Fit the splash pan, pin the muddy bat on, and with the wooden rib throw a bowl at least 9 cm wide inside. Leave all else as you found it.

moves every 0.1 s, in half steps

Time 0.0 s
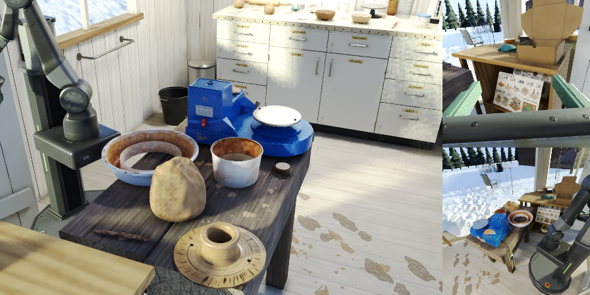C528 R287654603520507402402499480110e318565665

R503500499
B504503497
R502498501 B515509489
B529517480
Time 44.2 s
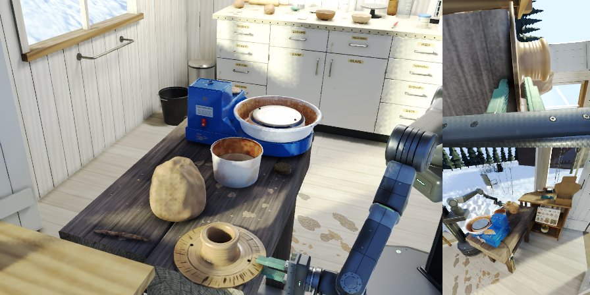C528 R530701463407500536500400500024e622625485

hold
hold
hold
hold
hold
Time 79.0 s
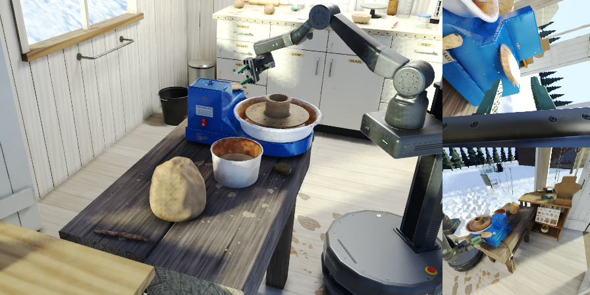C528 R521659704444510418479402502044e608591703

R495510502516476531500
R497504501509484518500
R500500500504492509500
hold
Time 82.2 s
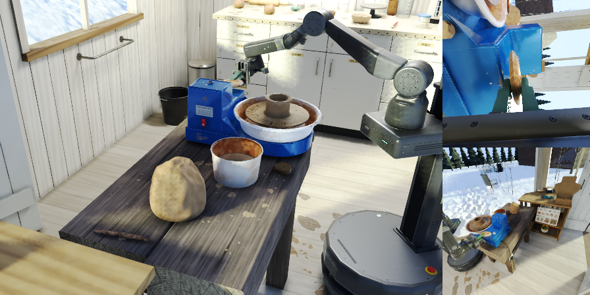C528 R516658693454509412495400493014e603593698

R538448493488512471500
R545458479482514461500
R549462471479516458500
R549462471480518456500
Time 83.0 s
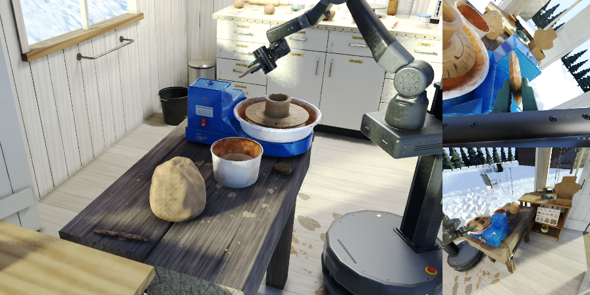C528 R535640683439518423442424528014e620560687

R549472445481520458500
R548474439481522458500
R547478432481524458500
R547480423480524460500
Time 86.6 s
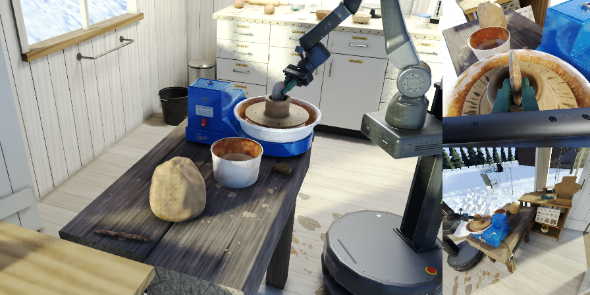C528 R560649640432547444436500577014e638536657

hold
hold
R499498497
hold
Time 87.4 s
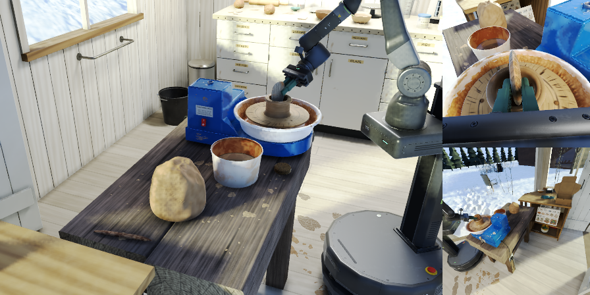C528 R560649640432547444436500577013e638536657

hold
R499500497
R497500496
hold
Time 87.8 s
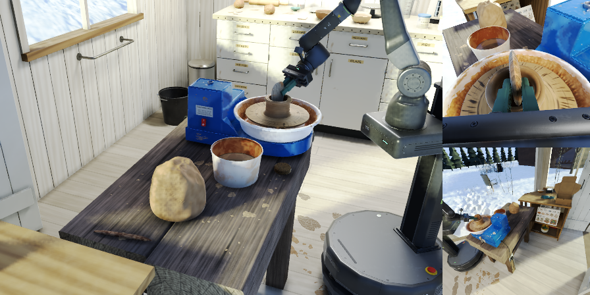C528 R560650640432547444436500577014e637537657

R499500497
R499500497
R499500497
R496500498
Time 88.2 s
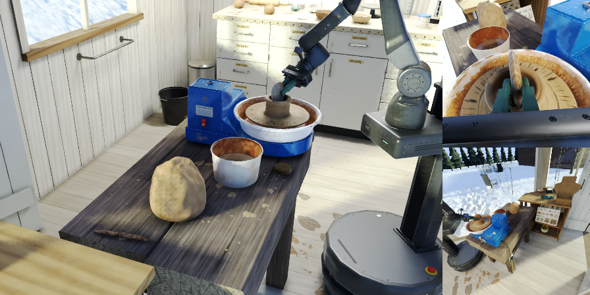C528 R559650640432548444436500577014e637537657

R496500498
hold
R499500497
R497500496
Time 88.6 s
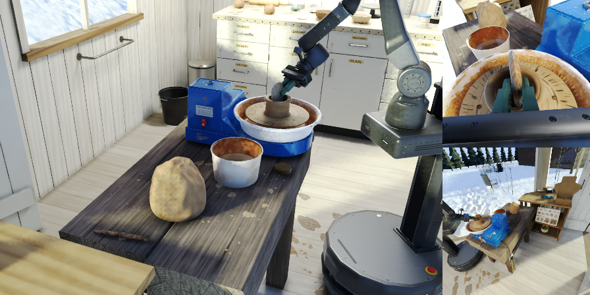C528 R559650640432547444436500577014e637537657

hold
hold
R497500496
hold
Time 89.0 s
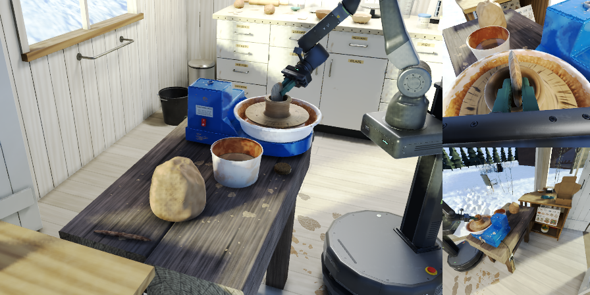C528 R559650640432547444436500577014e637537657

hold
R497500496
hold
hold
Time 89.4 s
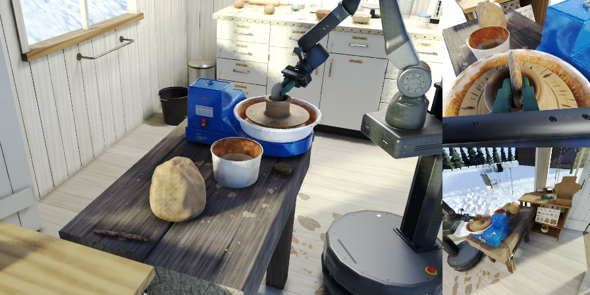C528 R559650640432548444436500577014e636537657

R497500496
hold
hold
hold
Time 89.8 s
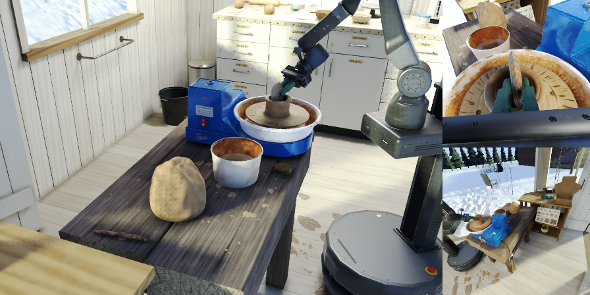C528 R559650640432548444436500577014e636537657

hold
R497502496
hold
hold
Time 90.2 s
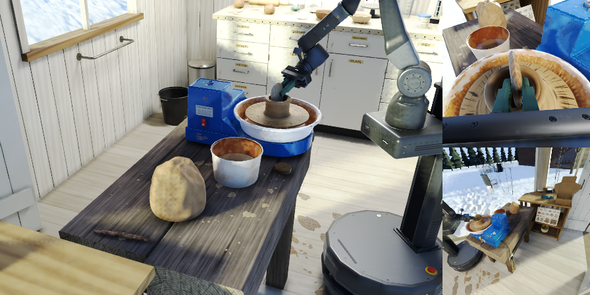C528 R559651640432548444436500577014e636537657

hold
R496500495
hold
hold
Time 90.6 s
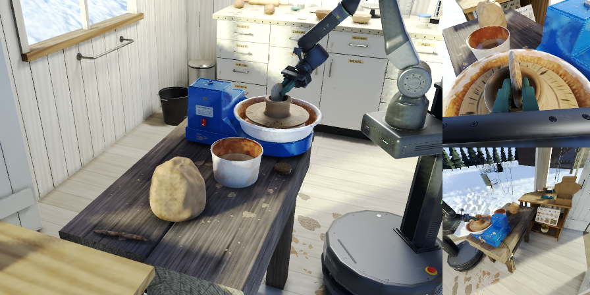C528 R559650640432548444436500577014e636537657

hold
R496500495499502502500
hold
hold
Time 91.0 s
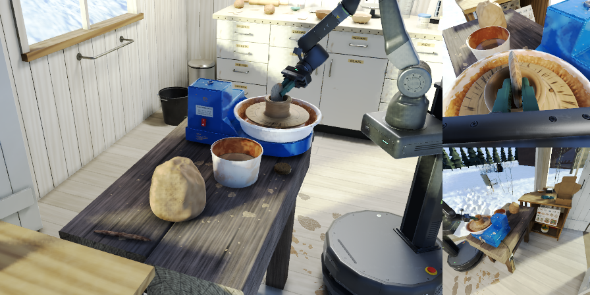C528 R559650640432547444436500577014e636537657

hold
hold
R495502497
hold
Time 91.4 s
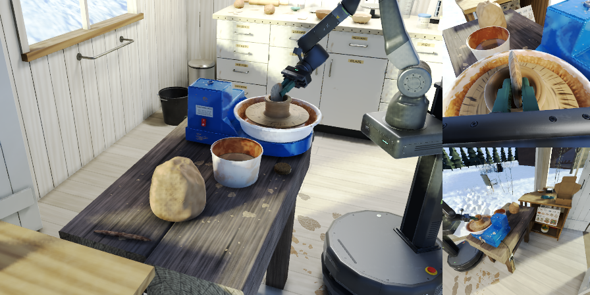C528 R559651640432547444436500577014e636537657

hold
R496500495
hold
hold
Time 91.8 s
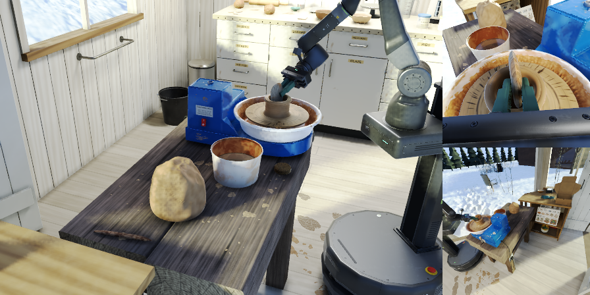C528 R558651640432547444436500577014e636537657

R496502495
R494502495
hold
hold
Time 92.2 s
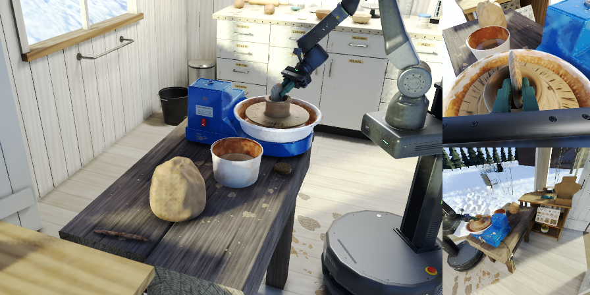C528 R558651639432547444436500577014e636537657

hold
hold
R494502495
hold
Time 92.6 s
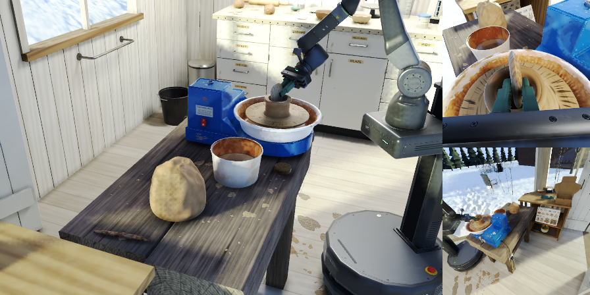C528 R558651639432547444436500577014e635538657

hold
hold
hold
hold
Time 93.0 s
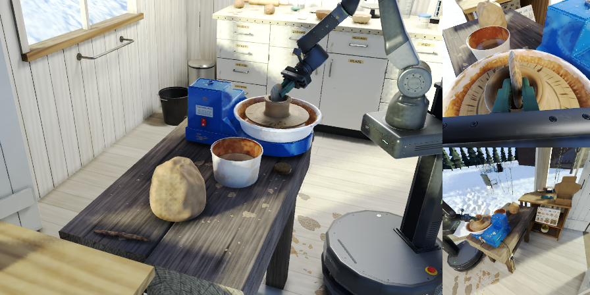C528 R558651639432547444436500577014e635538657

hold
R491502495
hold
hold
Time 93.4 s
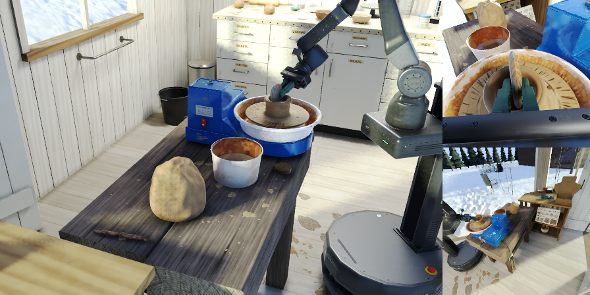C528 R558651639433547443436501577014e635538657

hold
hold
R494502495
hold
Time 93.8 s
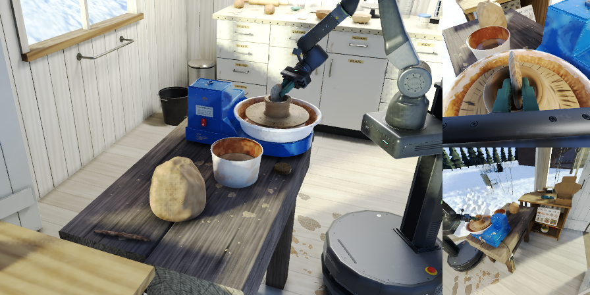C528 R558651639433547443436501577014e635538657

hold
R491500495
hold
hold
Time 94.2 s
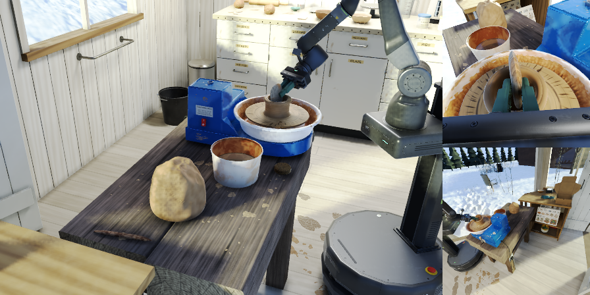C528 R558651639432547443436501577014e635538657

R492502494
hold
hold
hold
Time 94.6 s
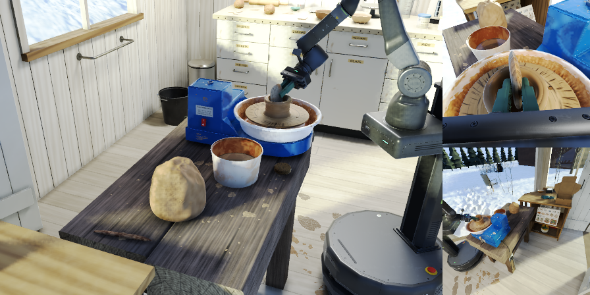C528 R558651639432547443436501577014e635538657

hold
hold
R491502495
hold
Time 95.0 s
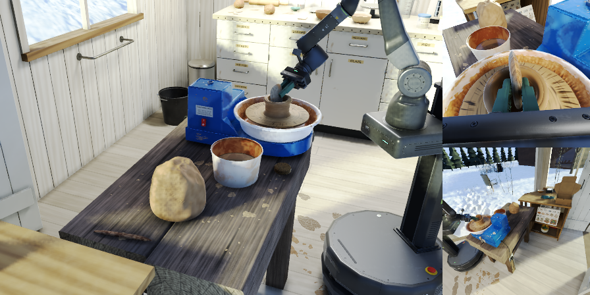C528 R558651639433547443436501577014e635538657

hold
hold
hold
hold
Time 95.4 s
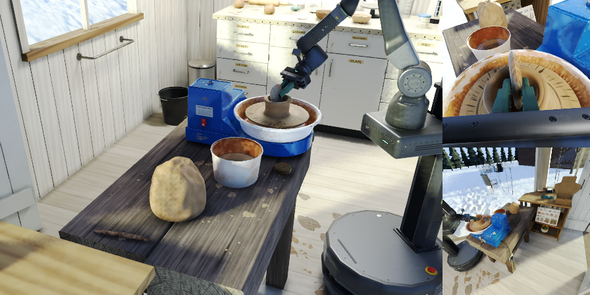C528 R558651639433547443436501577014e635538657

hold
hold
hold
hold
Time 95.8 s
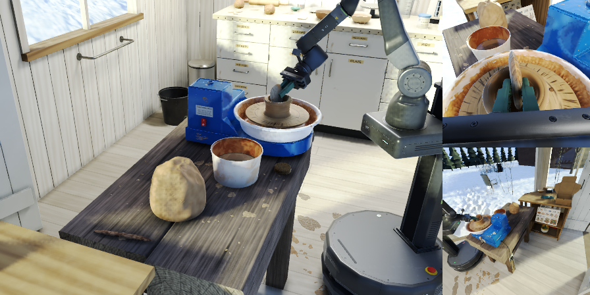C528 R558651639433547443436501577014e635538657

hold
hold
R491502495
hold
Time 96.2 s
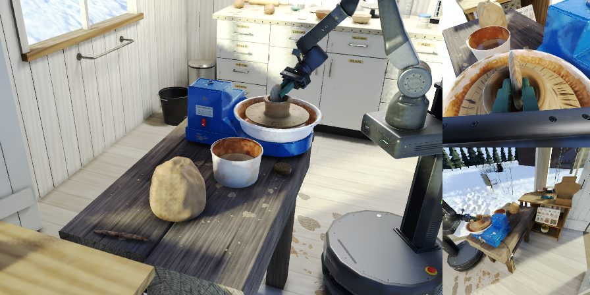C528 R558651638433547443436501577014e635538657

hold
hold
hold
hold
